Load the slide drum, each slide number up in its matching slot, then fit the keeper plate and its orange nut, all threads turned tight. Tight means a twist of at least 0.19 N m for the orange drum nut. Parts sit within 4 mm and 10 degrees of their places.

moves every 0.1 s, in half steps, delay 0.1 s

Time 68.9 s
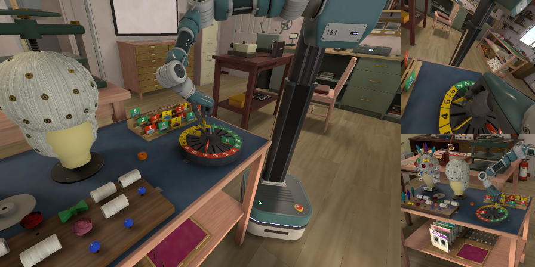C530 R505579417505599515595490531000t515537624i517549625m507545563r490543556l478541551e501488460

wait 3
R501498502
Rt503513495i501493497
hold
hold
R503500503497502505500
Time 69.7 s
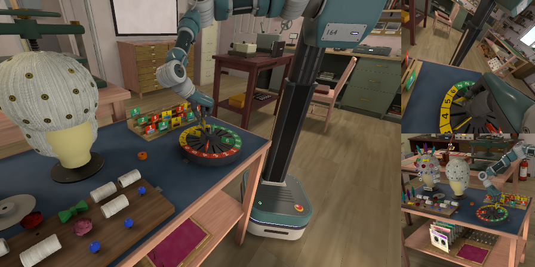C530 R504579417505599515595490531000t516537624i517549625m507545563r490543556l478541551e501488460

R505504505494506510500
R508506506492508510500
R507508504
R503510503
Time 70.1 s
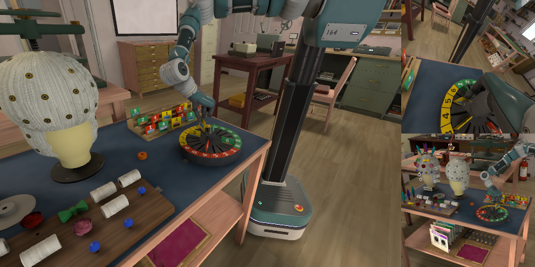C530 R505580417500599511596497527000t516537624i517549625m507545563r490543556l478541551e501485463

R504510499
R504510499496500499500
R501508502493500498500
R500508506493500498500
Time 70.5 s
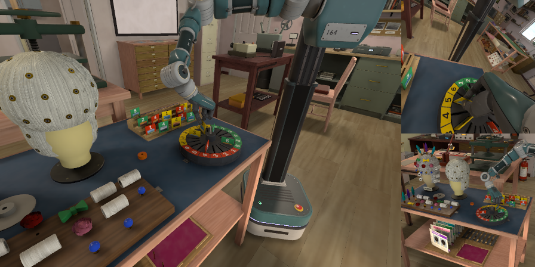C530 R505583417501600508596497528000t516537624i517549625m507545563r490543556l478541551e501486462

R500508506491500496500
R500510506491500496500
R498510507493500496500
R500510506493500498500
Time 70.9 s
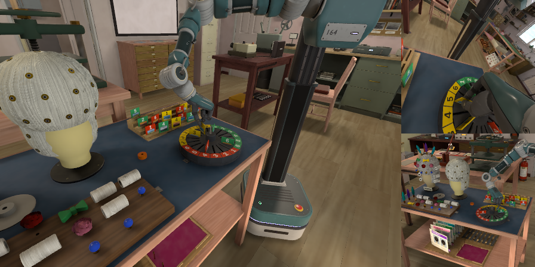C530 R504585418504600503596495528000t516537624i517549625m507545563r490543556l478541551e501486463

R502510506493500498500
R501508504
R502508501
R502510501
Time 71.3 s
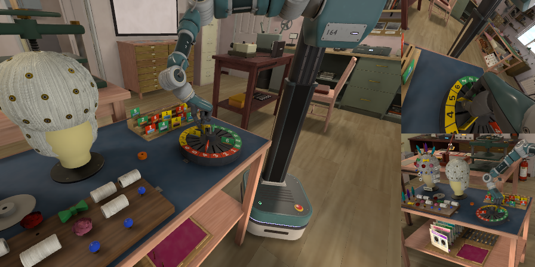C530 R505588418505600500596495528000t516537624i517549625m507545563r490543556l478541551e501486463

hold
R502502501
hold
hold
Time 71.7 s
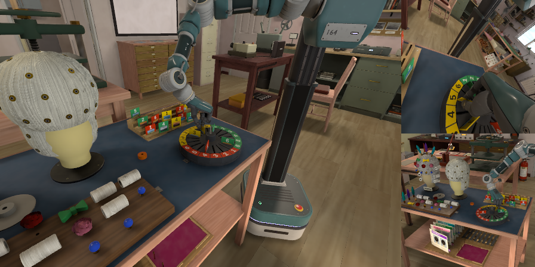C530 R505589418505600500596495528000t515537624i517549625m507545563r490543556l478541551e501487463

hold
R501498502t501507498i500497499
R501496502t500499500i500501500
hold
R502494501t500498500i500502501
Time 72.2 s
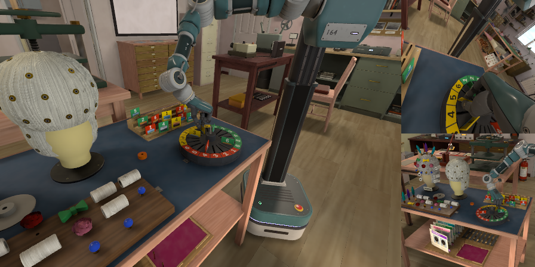C530 R504588418505600500596495528000t515535624i517550625m507545563r490543556l478541551e501487463

R502490501i500503501
R501482502500498500500t500498500i499504501
R493470504500492500500t500492500i498513501m500499504r500498504l500499502
R481460507500480500500t500493500m500499506r500499503l500498505
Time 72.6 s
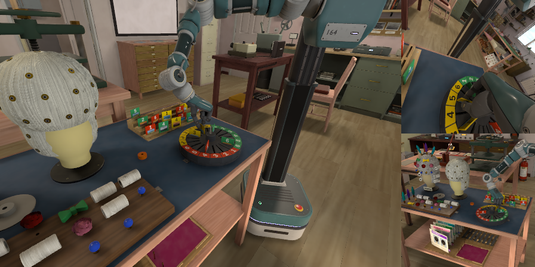C530 R504586419505600500596495529000t515533624i517551626m507545563r490543556l478541551e501485464

R460462515502464499500t500496500i499509499r500498507
R441470520502448499500t500501500r500500504
R431478522502440499500t500503500i500500499m500500502r500500504l501500502
R429482523502438499500t500504500m500500502r500500502l501500502
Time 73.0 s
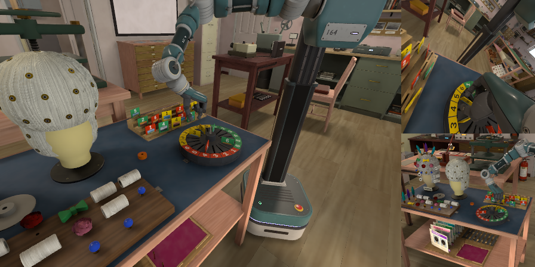C530 R492578422506600502579494560009t515529624i516562625m507544569r490541563l478539556e501486462

R430486525502436499500r500500502
R428488525502436501500m499500502r500500502l500500502
R428490525502436501500m499500502r500500502
R430490525502436501500m500500502r500499501
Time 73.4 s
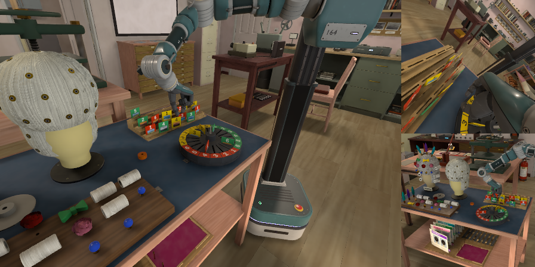C530 R478576427504600505549493587006t515532624i516562625m506544571r490541565l479539558e501488460

R430492525502436501500m500500502r500499501
R428492525503436503500
R428494525503436503500
R430494527502436501500m500500501
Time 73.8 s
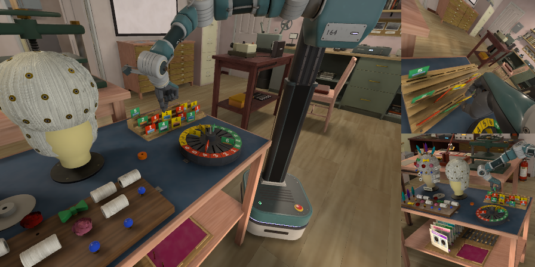C530 R462574432501600508505492600006t515532624i516562625m506544573r490540566l478539559e501486461

R430496527501436502500
R428496525501436502500
R430498525501436504500
R434500524501438504500
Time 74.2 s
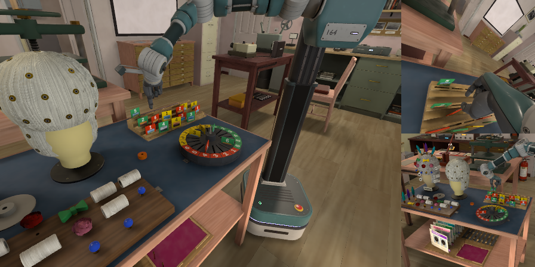C530 R446573437497600509460491591006t515532624i516562625m506544574r490540566l478539559e501482466

R444502521501446502500
R453502519501456502500
R468504513499470502500
R484506508499482502500
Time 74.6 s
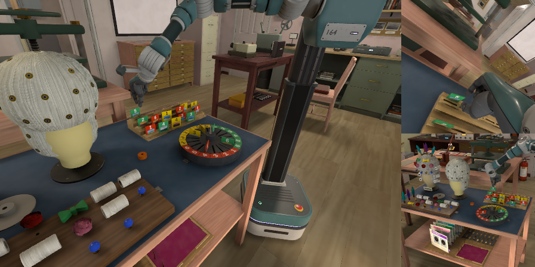C530 R434574441493599507430489571006t515532624i516562625m506544574r490540566l478539559e501479469

R493502504501490502500
hold
hold
hold
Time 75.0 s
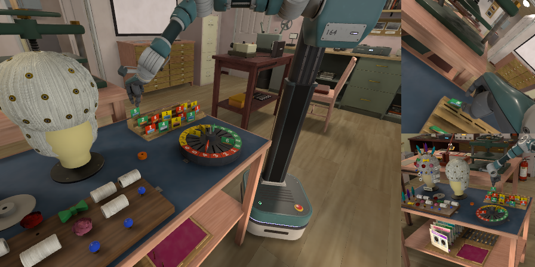C530 R432575441491599507426489566006t515532624i516562625m506544574r490540566l478539559e501478469

hold
R502508501
R502516501
R502524501
R502526501
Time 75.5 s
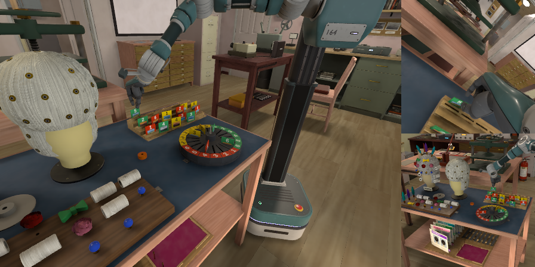C530 R432578441491599507426489566006t515532624i516562625m506544574r490540566l478539559e501480468

R502522501
R502512501t500503500i500498500
R502506501t500505500i500496500
R502502501t500505500
